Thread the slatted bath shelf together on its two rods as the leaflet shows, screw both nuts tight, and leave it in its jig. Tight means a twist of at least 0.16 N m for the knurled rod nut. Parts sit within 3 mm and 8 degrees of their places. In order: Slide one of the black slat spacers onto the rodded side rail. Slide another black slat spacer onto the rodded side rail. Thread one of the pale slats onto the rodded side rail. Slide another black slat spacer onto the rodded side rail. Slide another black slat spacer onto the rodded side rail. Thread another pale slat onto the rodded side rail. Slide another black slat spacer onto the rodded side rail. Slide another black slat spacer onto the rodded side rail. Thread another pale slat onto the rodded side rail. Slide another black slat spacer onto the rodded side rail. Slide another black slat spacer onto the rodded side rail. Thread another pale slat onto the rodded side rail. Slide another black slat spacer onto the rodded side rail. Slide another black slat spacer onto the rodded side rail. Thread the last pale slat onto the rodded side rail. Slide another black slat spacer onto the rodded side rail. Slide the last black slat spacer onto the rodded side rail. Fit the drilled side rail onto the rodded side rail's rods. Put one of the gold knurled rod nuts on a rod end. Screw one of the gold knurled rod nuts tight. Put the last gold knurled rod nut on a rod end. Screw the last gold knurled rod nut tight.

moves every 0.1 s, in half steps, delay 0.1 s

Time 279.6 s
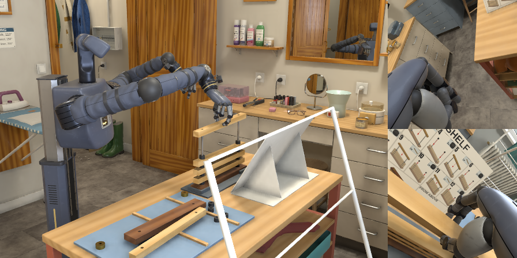C515 R529604667493599491578500437022t515528624i524565625m506565625r490543556l478542551e459563627 L494600791503600500402503518000t521456580i517453624m506456574r490460566l478461560e406584836

R502500497
Re497494498
R499500497
R497500501
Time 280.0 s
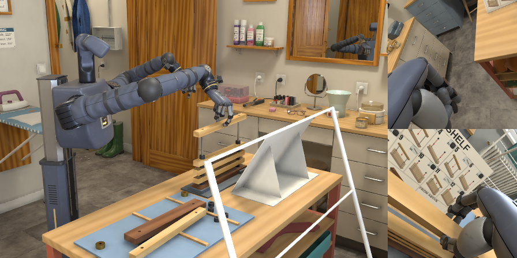C515 R529604667493599491578500437022t515528624i524565625m506565625r490543556l478542551e458563627 L494600791503600500402503518000t521456580i517453624m506456574r490460566l478461560e406585836

R496502502
hold
R500502500
R501504498
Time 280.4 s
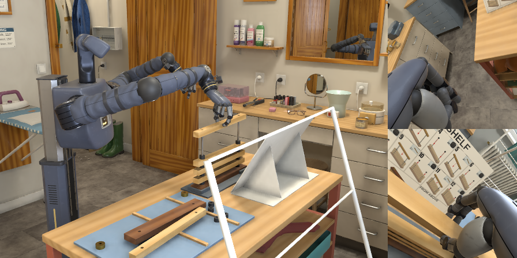C515 R529604667493599491578500437022t515528624i524565625m506565625r490543556l478542551e458563627 L494600791503600499402503518000t521456580i517453624m506456574r490460566l478461560e406585836

R500504500
R500502500
hold
hold
hold
